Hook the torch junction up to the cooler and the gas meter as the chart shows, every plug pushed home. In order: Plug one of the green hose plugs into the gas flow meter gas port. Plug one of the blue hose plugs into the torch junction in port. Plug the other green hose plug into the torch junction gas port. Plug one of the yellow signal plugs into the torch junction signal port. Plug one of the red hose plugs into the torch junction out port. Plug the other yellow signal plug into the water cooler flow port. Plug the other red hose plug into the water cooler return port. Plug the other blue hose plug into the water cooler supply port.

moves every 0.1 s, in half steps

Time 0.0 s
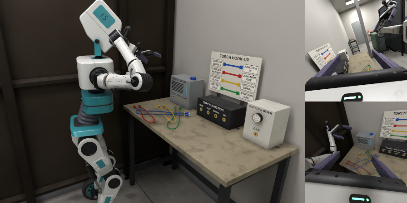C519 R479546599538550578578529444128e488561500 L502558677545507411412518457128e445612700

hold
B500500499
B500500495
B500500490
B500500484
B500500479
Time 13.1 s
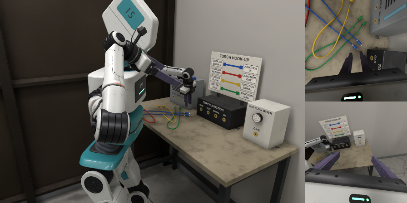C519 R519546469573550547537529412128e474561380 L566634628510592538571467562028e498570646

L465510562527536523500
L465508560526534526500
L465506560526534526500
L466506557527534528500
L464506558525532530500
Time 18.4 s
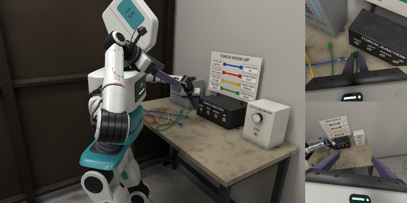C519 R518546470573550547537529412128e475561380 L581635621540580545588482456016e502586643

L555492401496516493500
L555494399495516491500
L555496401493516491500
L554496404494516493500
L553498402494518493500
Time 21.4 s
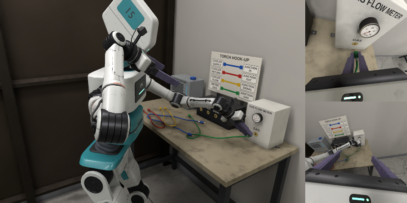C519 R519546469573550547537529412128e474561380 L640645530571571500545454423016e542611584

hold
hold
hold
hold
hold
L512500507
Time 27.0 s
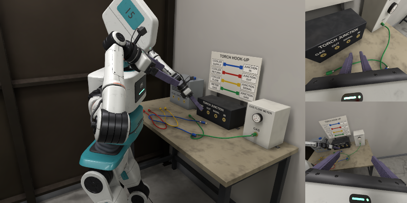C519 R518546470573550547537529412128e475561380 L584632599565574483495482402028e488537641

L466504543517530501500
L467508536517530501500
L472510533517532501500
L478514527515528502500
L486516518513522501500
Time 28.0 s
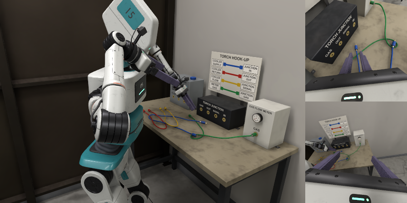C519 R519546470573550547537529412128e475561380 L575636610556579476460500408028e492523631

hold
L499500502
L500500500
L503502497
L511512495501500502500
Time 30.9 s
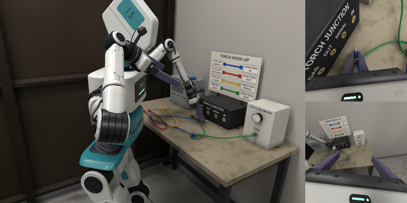C519 R519546470573550547537529412128e475561380 L591653603544588483463500407016e524528617

L508438485498466499500
L511442480498466499500
L511456478499472498500
L511470480499480498500
L510478483500484500500e495488489
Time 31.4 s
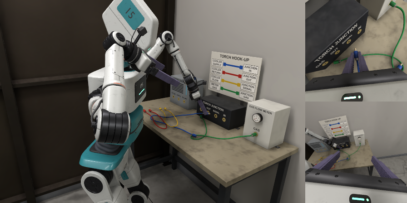C519 R519546469573550547537529412128e475561380 L594640599549587494489499401016e521517607

L507480481498484501500e490496507
L507480473498480501500e488504522
L515478458498472499500e496514524
L523484448498466499500e515526517
L526498445498462499500e536534502
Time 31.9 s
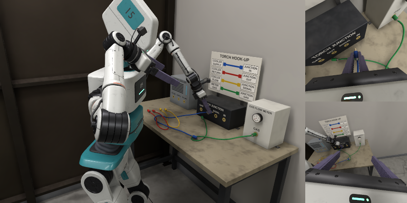C519 R519546470573550547537529412128e475561380 L598634590549587504512498401016e521519611

L530512450498462499500e552544492
L532528458497464497500e558554486
L531538470497466497500e557558482
L529540486497470497500e548554484
L524534497497476497500e535548492
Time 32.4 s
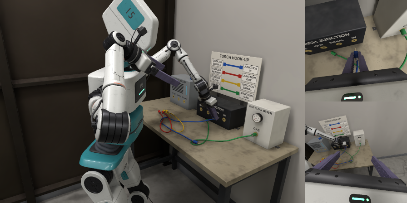C519 R519546469573550547537529412128e475561380 L606642580547586519544496410016e535533607

L518524503498484499500e521534500
L511512503e511524503
L507504502500498500500e504516507
L502502501e500512508
Le499506504
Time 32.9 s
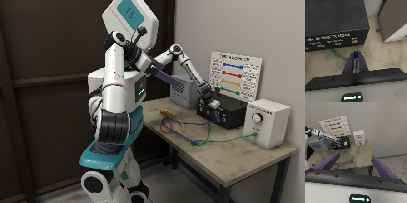C519 R519546470573550547537529412128e475561380 L609646581546586522550495414016e538539608

hold
hold
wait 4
L500500500500498500500
hold
L502500501
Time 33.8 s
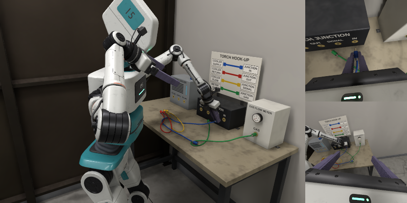C519 R519546470573550547537529412128e475561380 L609646581545586522551495414016e538539608

L516500506499500502500
L530500512497500505500
L533500515
L527500515
L515502510
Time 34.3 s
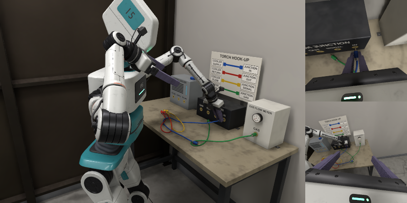C519 R519546470573550547537529412128e475561380 L615646584543588521551495414016e539541608

L507506504
L507504504
L510500506
hold
hold
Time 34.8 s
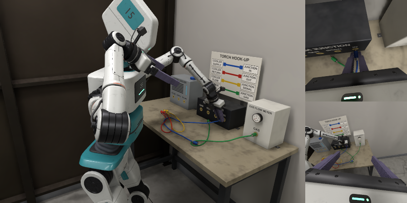C519 R518546469573550547537529412128e475561380 L616646585543588521551495414016e539542607

hold
L522500512
L535500521
L535500521
hold
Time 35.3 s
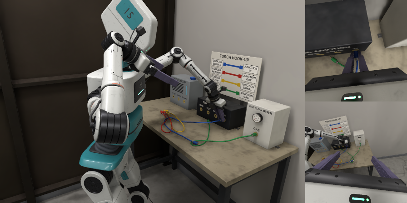C519 R518546469573549547537529412128e475561380 L617646585541589520551496414017e540543607

L520500513
L506500507504498491500
L498498501
L496498499
hold
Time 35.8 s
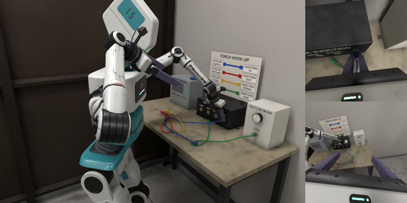C519 R519546470573550547537529412128e475561380 L618646586544587521551495414017e540542608

hold
L500498500500500500500
hold
hold
hold
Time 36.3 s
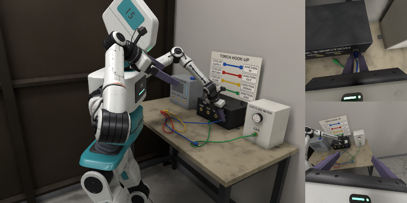C519 R519546470573550547537529412128e475561380 L618646586544587521551495414017e540543608

L498500501500500500512
hold
hold
hold
L498496499
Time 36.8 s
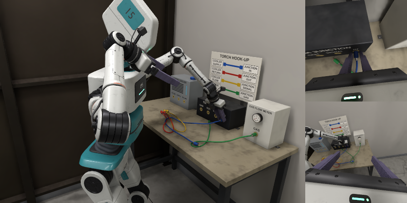C519 R519546470573550547537529412128e475561380 L618646586544587521551495414029e540542608

L490484494
L482472495502494499500
L476464496503484497500e490486507
L472462497503474495500e491492507
L468472505503468495500e496490499
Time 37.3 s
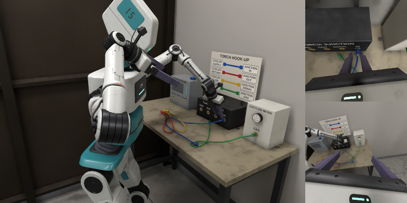C519 R519546470573550547537529412128e475561380 L612638585543586528562494422029e537539609

L463480510504468493500e498488492
L462486513504468493500e498498501
L461490515504468493500e501506504
L461492515503468495500
L461494515503468495500
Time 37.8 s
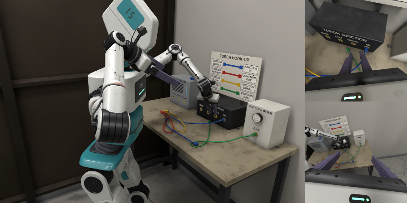C519 R519546470573550547537529412128e475561380 L602635589538582543582491443029e537538609

L459494516504466493500
L461498517504468493500
L467504516503472495500
L477508513503478497500
L488510510503486497500
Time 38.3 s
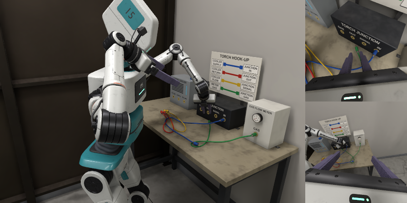C519 R519546470573550547537529412128e475561380 L593635592530578554593488465029e538537606

L495508505502492499500
L499504502500496500500
L500502500
hold
hold
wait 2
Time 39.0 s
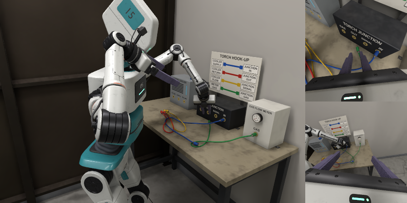C519 R519546470573550547537529412128e475561380 L593636593529578555594488468029e539538605

L506510507
L513524517498502501500
L523544531495504504500
L532558541492506502500
L533568545494506502500
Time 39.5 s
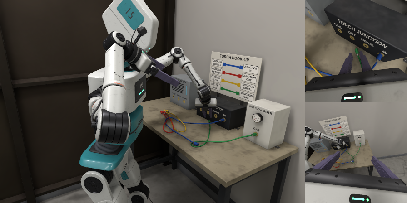C519 R519546470573550547537529412128e475561380 L598647600529581551593488465029e540543608

L529570537494506502500
L520558526
L511540516
L506520507499502498500
L502508501
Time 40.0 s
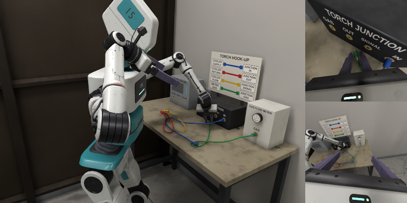C519 R519546470573550547537529412128e475561380 L602658606530582549592488463029e542551609

hold
L500502500
hold
L500500500500500500472
hold
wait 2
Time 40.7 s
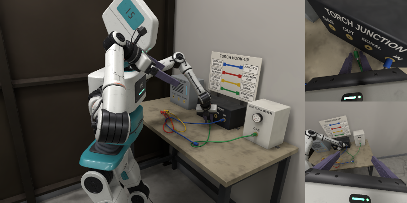C519 R519546470573550547537529412128e475561380 L602658606530582549592488463020e542551609

hold
hold
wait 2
L490492494
L480480489
L478450489501506502500
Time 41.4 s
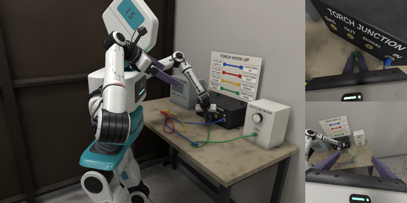C519 R519546470573550547537529412128e475561380 L600656605531582549592488463017e541549610

L481424493501512504500
L482408503500518506500
L481404514500524506500
L477404521500526508500e423472567
L469408530502526508500
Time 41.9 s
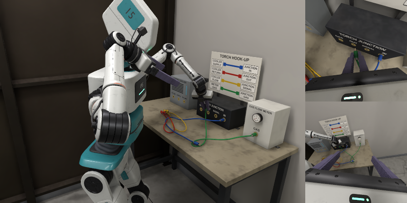C519 R519546470573550547537529412128e475561380 L595632606535583543584492447017e525538623

L459422541502526508500
L452440549502526506500
L459474541502520506500
L473504528501512504500
L482514526501508504500
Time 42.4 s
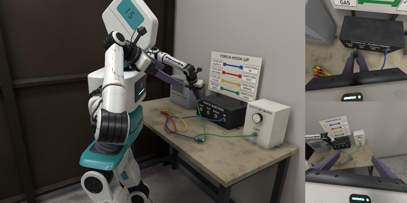C519 R519546470573550547537529412128e475561380 L585621616540585535572495431017e503547641

L481516522501510504500e466578533
L482516518501512504500e472542518
L483530521501512504500e469470502
L480556533502518506500e467440495
L483578534500524506500
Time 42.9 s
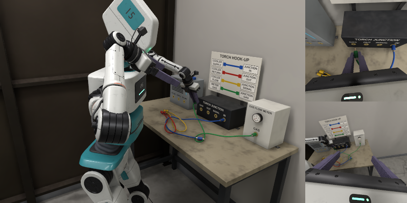C519 R519546469573550547537529412128e475561380 L580630622540586531563499422017e495550644

L494578531499522504500
L503564524499518504500
L508544514499512504500
L508524508501508502500
L505512505
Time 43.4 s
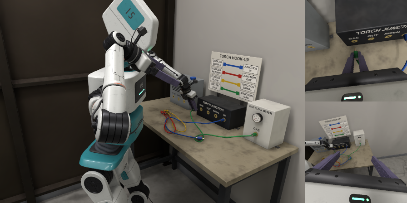C519 R519546470573550547537529412128e475561380 L580645628542588525551500414017e494552645

L503504503
hold
hold
hold
hold
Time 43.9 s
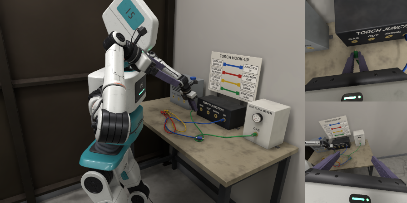C519 R519546470573550547537529412128e475561380 L581645628542587525551500414017e494552645

hold
L517502508
L532504516
L530504517
L522500512
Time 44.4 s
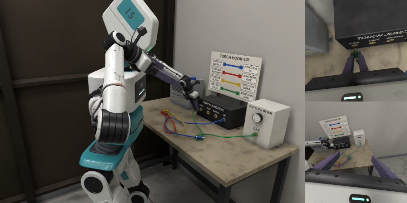C519 R519546470573550547537529412128e475561380 L586646631541588525551500414017e496557646

L515500508500502500500
L512500507
L510500507
L515498508
hold
